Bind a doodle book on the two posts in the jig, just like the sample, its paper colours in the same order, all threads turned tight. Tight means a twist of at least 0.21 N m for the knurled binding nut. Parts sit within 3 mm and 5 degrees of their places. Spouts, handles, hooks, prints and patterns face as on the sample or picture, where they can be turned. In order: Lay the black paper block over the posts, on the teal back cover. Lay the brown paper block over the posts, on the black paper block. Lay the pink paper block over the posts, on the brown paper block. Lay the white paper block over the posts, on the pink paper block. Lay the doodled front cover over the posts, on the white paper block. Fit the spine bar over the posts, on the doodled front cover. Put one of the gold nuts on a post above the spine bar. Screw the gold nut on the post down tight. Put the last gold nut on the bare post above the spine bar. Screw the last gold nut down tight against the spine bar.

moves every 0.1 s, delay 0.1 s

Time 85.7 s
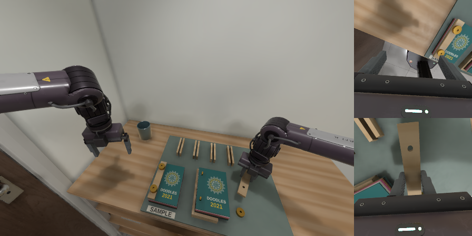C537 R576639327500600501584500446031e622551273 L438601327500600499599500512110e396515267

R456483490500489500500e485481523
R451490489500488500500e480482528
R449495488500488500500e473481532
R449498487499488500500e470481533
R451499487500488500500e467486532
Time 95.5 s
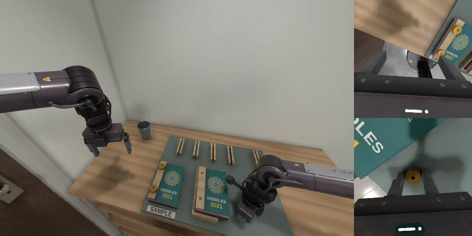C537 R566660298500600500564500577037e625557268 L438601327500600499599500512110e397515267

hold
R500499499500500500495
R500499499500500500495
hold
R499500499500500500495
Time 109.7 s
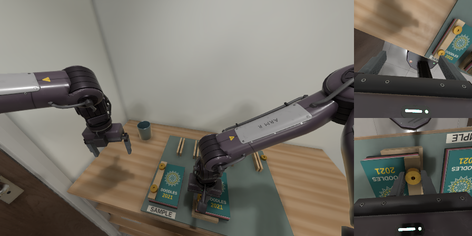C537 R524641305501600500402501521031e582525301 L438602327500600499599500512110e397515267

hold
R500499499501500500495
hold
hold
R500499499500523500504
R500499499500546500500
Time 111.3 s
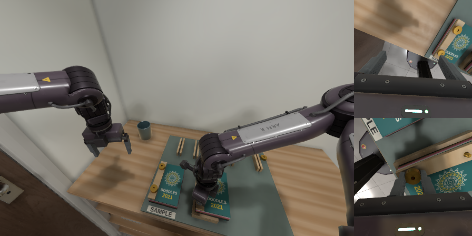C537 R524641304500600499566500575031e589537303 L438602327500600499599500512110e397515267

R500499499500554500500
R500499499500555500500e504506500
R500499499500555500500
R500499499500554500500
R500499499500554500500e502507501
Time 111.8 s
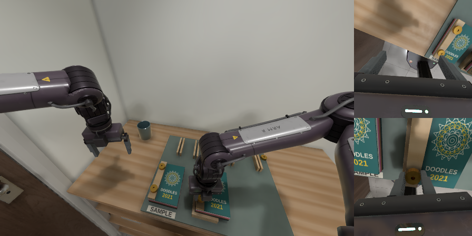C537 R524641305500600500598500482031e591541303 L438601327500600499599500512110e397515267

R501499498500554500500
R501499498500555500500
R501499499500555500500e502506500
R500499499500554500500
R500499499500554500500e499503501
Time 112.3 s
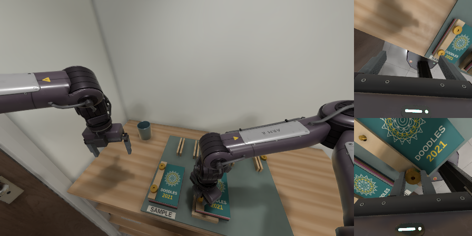C537 R524641305500600500535500406031e592545303 L438601327500600499599500512110e397515267

R500499499500555500500e497495501
R500499499500555500500
R500499499500554500500e501502500
R500499499500554500510
R500499499500555500507
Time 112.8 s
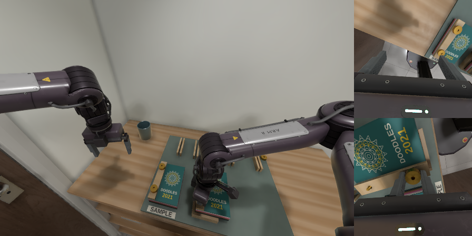C537 R524641305500600500438500421031e592545303 L438601327500600499599500512110e397515266

R501499499500551500500
R501499499500532500500e502502500
hold
hold
hold
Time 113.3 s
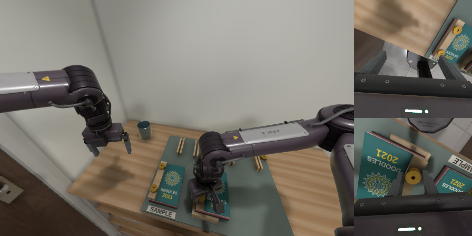C537 R524641305500600500405500469038e592547303 L438601327500600499599500512110e397515267

hold
hold
R500499498500477500500
R500499498500454500500
R500500499500446500500e497493501
R500500499500445500500
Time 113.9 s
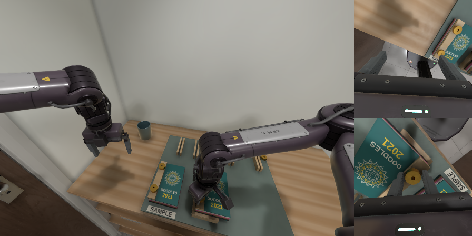C537 R524641305500600500434500425038e592545303 L438601327500600499599500512110e397515267

R501499499501445500500
R500499499501445500500e498492500
R500500499500445500500
R500500499500445500500
R500499499500445500500e497491500
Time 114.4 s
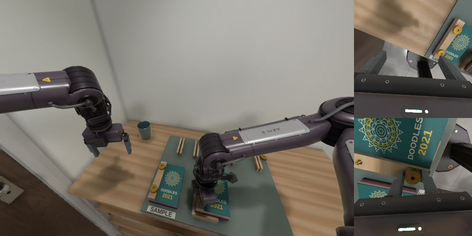C537 R524641305500600500532500405038e591542303 L438602327500600499599500512110e397515267

R501499499500445500500
R500499499500445500500
R500500498501445500500e495492500
R500499499501445500500
R501499499500445500500
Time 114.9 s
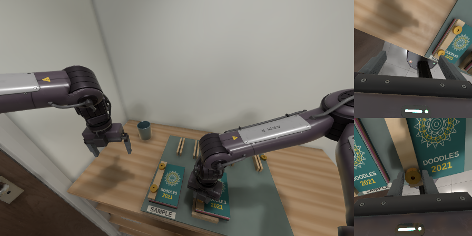C537 R524641305500600500598500480038e589537303 L438601327500600499599500512110e397515267

R501499499500445500500e494492500
R500500499500445500500
R500500499500445500500
R500500498500445500500e494489499
R501499498500445500500
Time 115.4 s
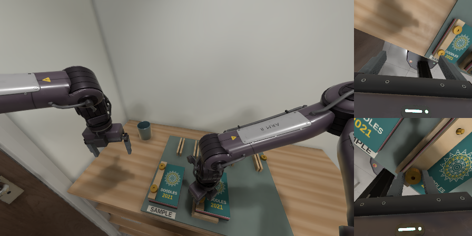C537 R524641304500600500567500575038e586532302 L438602327500600499599500512110e397515267

R500499499500445500500
R500499499500445500500
R501499499500445500500e499500501
R500499499500445501500
R501500499500445501500
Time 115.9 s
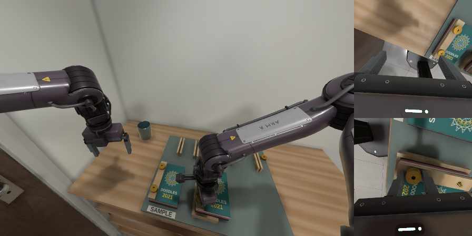C537 R524641305500600500470500595038e585529302 L438602327500600499599500512110e397515267

R501500499500445500500e499502501
R500499499500445500495
R500499499500445500500
R500499499501449500495
R500500499501468500495
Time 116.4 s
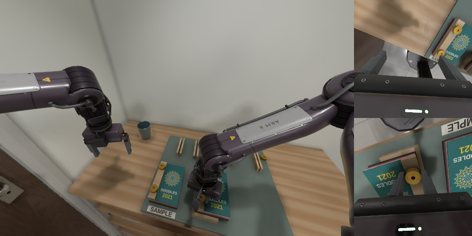C537 R524641304500600500403500524033e583527302 L438602327500600499599500512110e397515267

hold
R501500499500498500495
hold
R500500499500501500495
hold
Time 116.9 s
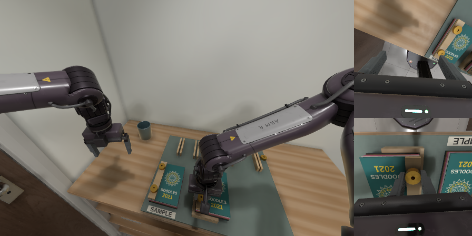C537 R524641305500600500401500514031e583527302 L438602327500600499599500512110e397515267

R500500499500500500504
hold
hold
R500500499500523500500
R500500499500546500500
R501500499500554500500
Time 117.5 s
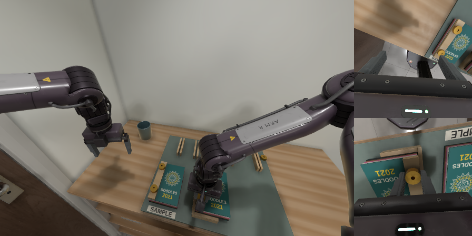C537 R524641305500600500411500546031e584529302 L438602327500600499599500512110e397515267

R501500499500555500500
R501500499500555500500e505509501
R501500499500555500500
R500500499500555500500
R500500499500555501500e504509501
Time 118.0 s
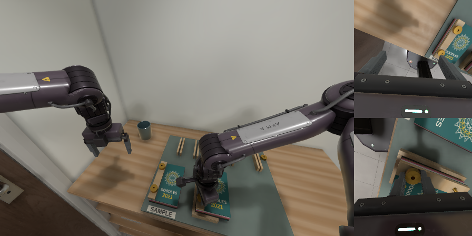C537 R524641305501600500495500600031e588535303 L438601327500600499599500512110e397515267

R500500499500556501500
R500500498500555500500
R500500498500555500500
R500500498500555500500e502507501
R500500499500555500500
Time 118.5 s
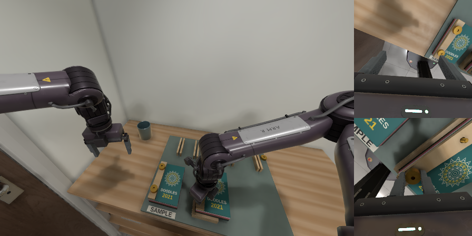C537 R524641304500600500584500555031e590539303 L438602327500600499599500512110e397515267

R500500499500555501500
R500500499500555501500e503509500
R500500499500555500500
R500500499500555500500
R500500499500555501500e504507499
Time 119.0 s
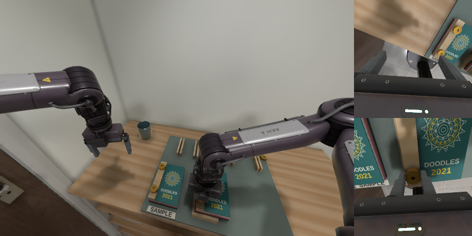C537 R524641305500600500590500456031e591544303 L438602327500600499599500512110e397516267

R500500499500555501500
R500500499500555500500
R500500499500555500500e499497501
R500500499500555500500e498493501
R500500499500555500500
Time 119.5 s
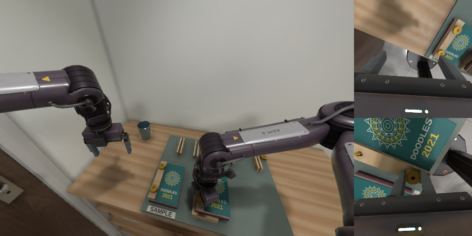C537 R524641305500600500507500400031e592544303 L438601327500600499599500512110e397515267

R500500499500556500500e501505501
R500500499500555500500e498496501
R500500499500555500510e497495501
R500500499500555500507
R500500499500551500500
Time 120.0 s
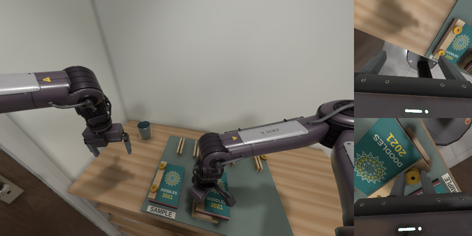C537 R524641305501600500417501444031e591545303 L438602327500600499599500512110e397515267

R500500499500532501500e502503499
hold
R501499499500502500500
hold
R500499499
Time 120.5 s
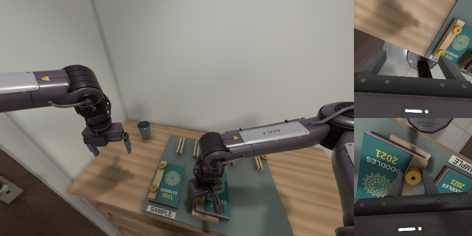C537 R524641305500600500405500470038e592545303 L438601327500600499599500512110e397515267

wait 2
R500499499500476500500
R500499499500453500500
R500500499500446500500e497493501
R500500498501445500500
R501499499501445500500
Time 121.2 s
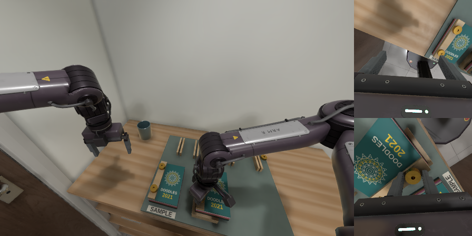C537 R524641305500600500443500418038e591543303 L438601327500600499599500512110e397515267

R500499499500445500500e497490500
R500500499500445500500
R500500499501445500500
R501499498500445500500e496492500
R501499498500445500500
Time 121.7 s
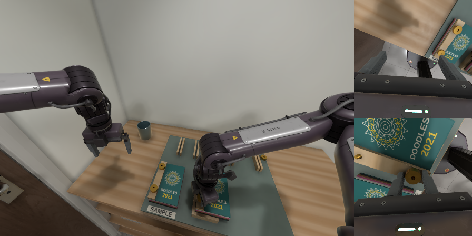C537 R524641305500600500542500409038e590539303 L438601327500600499599500512110e397515267

R500499499501445500500
R500500499501445500500e495492500
R500500499500445500500
R500499499500445500500
R500499499500445500500e494490500
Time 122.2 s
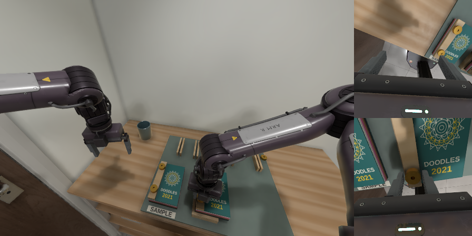C537 R524641305500600500600500491038e588534302 L438601327500600499599500512110e397515267

R501500498500445500500
R501499499501445500500
R501499499501445500500e493490499
R500499499500445500500
R500500499500445500500e499502501
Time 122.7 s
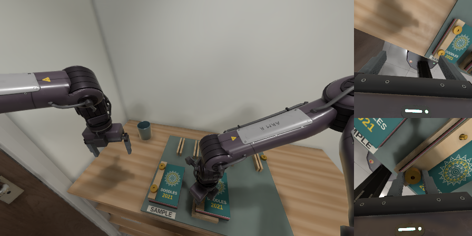C537 R524641305500600500558500581038e584529302 L438602327500600499599500512110e397515267

R500500499500446500500
R501500499500445500500
R501499499500445500500e500503501
R500499498500445500500
R500499499500445500500
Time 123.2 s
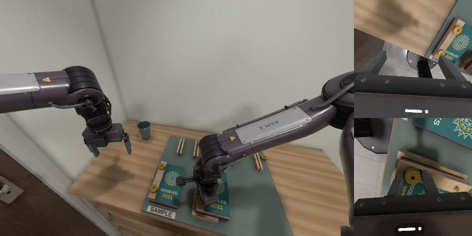C537 R524642304500600500460500592038e585530302 L438602327500600499599500512110e397515267

R500499499500445500495
R500500499500445500500
R501500499500449500495e492490498
R501499499500468500500
R500499499500489500495
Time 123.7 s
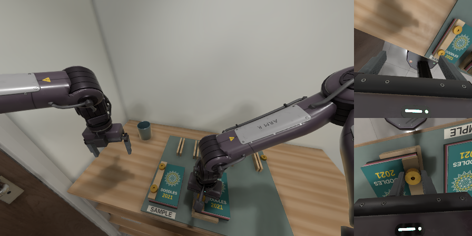C537 R524641305500600500402500518033e582525301 L438601327500600499599500512110e397515267

hold
R501500499500500500495
hold
R501500499500500500495
R501500499500501500504
hold
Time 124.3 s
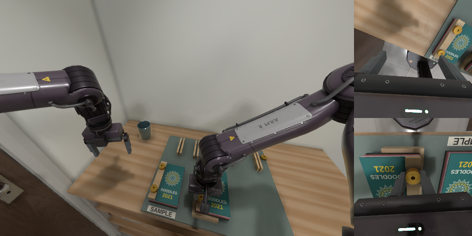C537 R524641305500600500401500514029e582525301 L438601327500600499599500512110e397515267

hold
R500500499500523500500
R500500499500546500500
R501500499500554500500
R501500499500555500500e505509502
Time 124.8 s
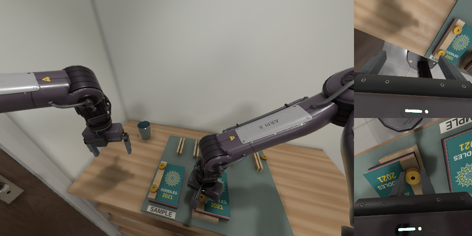C537 R524641305500600500423500563029e584528302 L438601327500600499599500512110e397515267

R501500499500555500500
R500500499500555500500
R500500499500555500500
R500500499500555500500e504510502
R500500499500555500500
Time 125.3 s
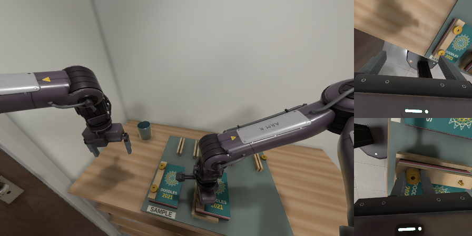C537 R524641305500600500516500599029e587534303 L438601327500600499599500512110e397515267

R500500499500555500500
R500500499500555500500e504508501
R500500499500555500500
R500500499500555500500
R500500499500555500500e503508501
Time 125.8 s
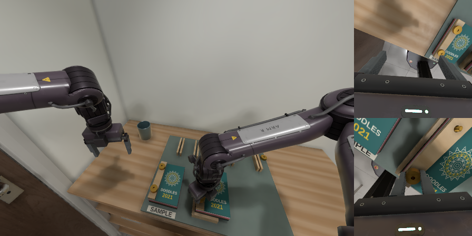C537 R524641305500600500593500536029e589539303 L438602327500600499599500512110e397515267

R500500499500555500500
R500500499500555500500
R500500499500555500500e502507501
R500500499500555500500
R500500499500555500500
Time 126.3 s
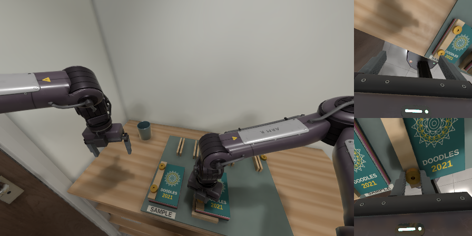C537 R524642305500600500579500438029e591543303 L438602327500600499599500512110e397516267

R500500499500556500500e504507500
R500500499500555500500
R500500499500555500500
R500500499500555500500e498497501
R500500499500555500500e497493501
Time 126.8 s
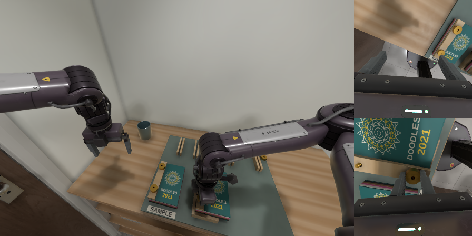C537 R524642305500600500486500401029e591545303 L438601327500600499599500512110e397515267

R500500499500555500500
R500500499500555500510e503506500
R500500499500555500509
R500500499500551500500
R500500499500532500500
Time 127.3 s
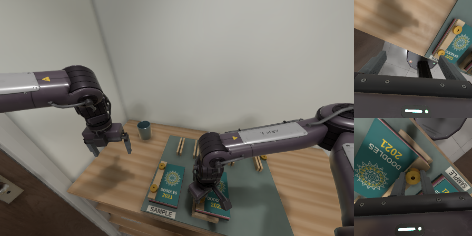C537 R524641305500600500408500460038e592547303 L438601327500600499599500512110e397515267

R500499499500512500500
hold
R501499498
hold
hold
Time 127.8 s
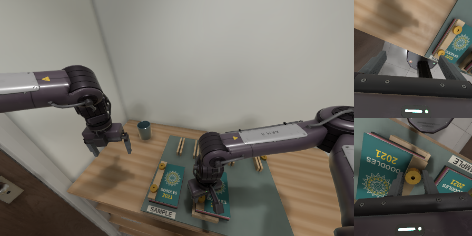C537 R524641305500600500405500470038e592548303 L438601327500600499599500512110e397515267

R500500499
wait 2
R500499499500476500500e497494501
R500499499501453500500
R500499499501446500500
R500500499500446500500e499493500
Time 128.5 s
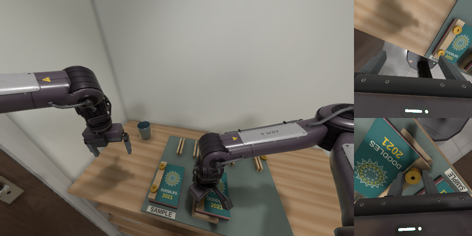C537 R524642305500600501435501424038e592546303 L438602327500600499599500512110e397515267

R501500499500445500500
R500499499500445500500e498491500
R500499498500445500500
R500499499500445500500
R501500499500445500500e497491500
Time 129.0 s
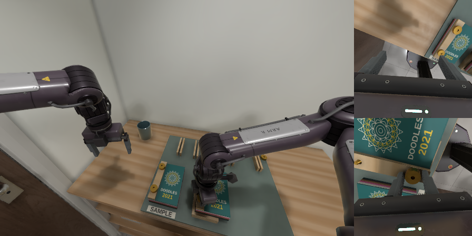C537 R524641304500600500532500405038e591542303 L438601327500600499599500512110e397515267

R500500499501445500500
R500499499501445500500
R500499499500445500500
R500499499500445500500e495491500
R501500499500445500500
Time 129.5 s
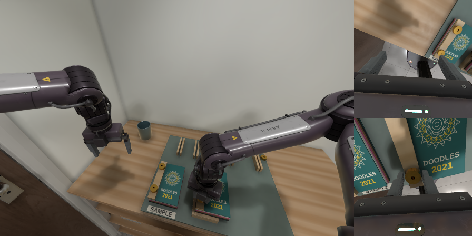C537 R524641305500600500598500480038e589537303 L438601327500600499599500512110e397515267

R501499499500445500500
R500499498500445500500e495491500
R500500498500445500500
R500500499500445500500e494490500
R500499499500445501500
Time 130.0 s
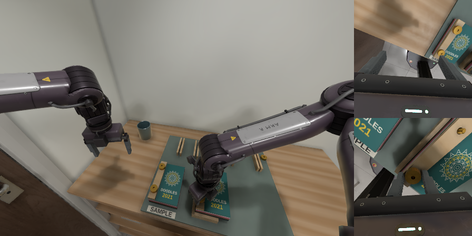C537 R524642305500600499566500575038e586532303 L438601327500600499599500512110e397515267

R501499499500446500500
R500499499501445500500
R501500499500445500500e499500501
R500500499500445500500
R500499499500445500500
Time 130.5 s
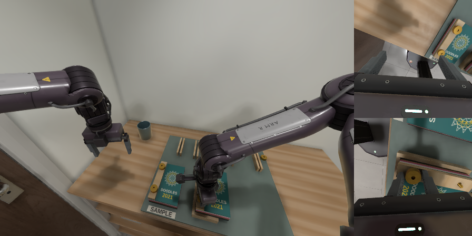C537 R524642305500600500469500595038e584530302 L438602327500600499599500512110e397515267

R501499499500445500500e501502500
R501499499500445500495
R500500499500445500500
R500499499500449500495
R500500498500468500500
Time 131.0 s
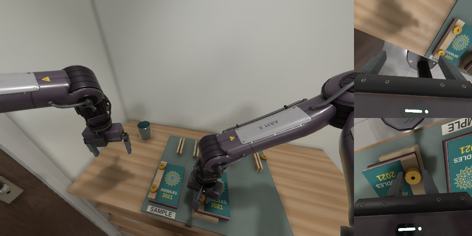C537 R524641305501600500403501524038e583528302 L438601327500600499599500512110e397515267

hold
R500499499500498500495
R501499500
R501499500500501500495
hold
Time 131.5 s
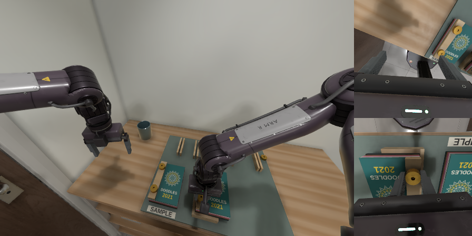C537 R524641305501600500401501514030e583527302 L438601327500600499599500512110e397515267

R501499499500500500495
R501499499501500500504
hold
R500499499500500500500
hold
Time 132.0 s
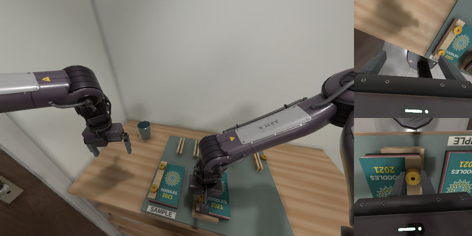C537 R524641305500600500401500514029e583527302 L438601327500600499599500512110e397515267

hold
R500499499500523500500
R500499499500546500500e505508502
R501499499500554500500
R501499499500555500500
